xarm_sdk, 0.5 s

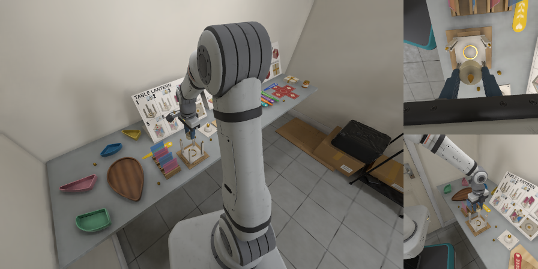R 523 61 178, 0 0 -100, 91 42 -1, 36. Base. Head -14 47. Camera 1 131 736, 66 -17 -73, -24 -97 0
arm.set_servo_cartesian([522.7, 61.1, 177.9, -179.7, 0.0, 114.6])
arm.set_gripper_position(280)
base.move(0.0, 0.0, 0.0)
head.move(-14.0, 47.0)

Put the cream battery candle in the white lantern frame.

arm.set_servo_cartesian([523.1, 57.9, 164.0, -179.7, 0.0, 114.6])
arm.set_gripper_position(243)
